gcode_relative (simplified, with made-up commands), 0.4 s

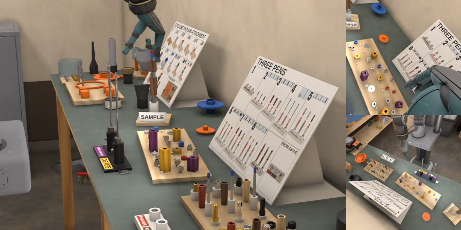R 468 124 1093, -33 7 -94, 91 29 -30, 58, tips 13 -10 104, 13 86 105, 5 37 63. Base. Camera 144 -1222 1339, 27 92 -28, 96 -29 -1

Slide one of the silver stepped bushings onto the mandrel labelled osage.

G91 G1 X38.7 Y14.2 Z-69.8 A2.9 B-3.8 C-6.6 S31.4
M100 (thumb) 0.1 15.0 -13.8
M100 (index) 1.0 -14.8 -14.2
